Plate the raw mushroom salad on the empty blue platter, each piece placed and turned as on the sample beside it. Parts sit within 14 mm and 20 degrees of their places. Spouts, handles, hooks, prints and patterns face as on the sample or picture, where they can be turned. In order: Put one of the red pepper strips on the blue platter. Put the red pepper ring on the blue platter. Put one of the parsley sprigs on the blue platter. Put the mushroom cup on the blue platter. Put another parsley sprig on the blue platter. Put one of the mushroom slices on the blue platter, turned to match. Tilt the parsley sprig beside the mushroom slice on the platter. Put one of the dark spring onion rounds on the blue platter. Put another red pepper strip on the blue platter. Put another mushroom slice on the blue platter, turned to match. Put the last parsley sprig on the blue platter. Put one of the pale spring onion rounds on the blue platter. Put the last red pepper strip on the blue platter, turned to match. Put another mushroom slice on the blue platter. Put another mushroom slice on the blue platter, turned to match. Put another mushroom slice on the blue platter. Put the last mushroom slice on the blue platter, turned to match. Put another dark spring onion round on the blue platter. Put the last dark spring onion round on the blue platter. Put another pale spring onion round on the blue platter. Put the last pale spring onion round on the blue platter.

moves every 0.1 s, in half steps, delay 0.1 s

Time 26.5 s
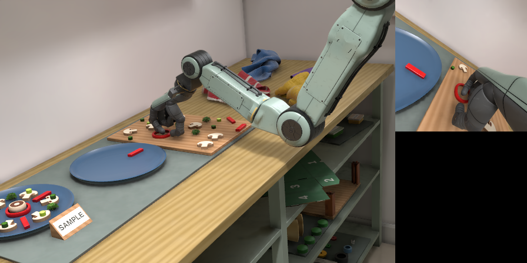C520 R460652665498600501424498565011t522535628i523578630m508552589r487548579e550629601

R500504500t500499501m500500502r500500501
R500502500t500499500
Rt500502499i500497499m501500498r500500498
Rt500501500i500500501m500501500r500500501
Ri500501500m500500501r500500501
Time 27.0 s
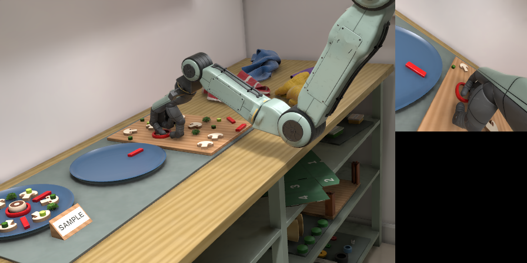C520 R460653665498600501424498565008t522536628i524575630m508552588r487548578e551629601

hold
R500502500
R500504500
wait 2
Rt500503501i500497501
Rt500504501i500496501
Rt500504500i500496500
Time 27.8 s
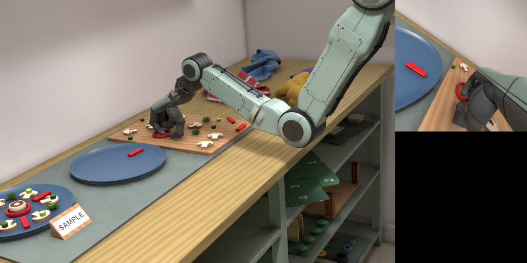C520 R460653665498600502424498565007t522537628i524576630m508552590r487548580e551629601

Ri500495500
Ri500495500
Rt500502500
Rt500503500
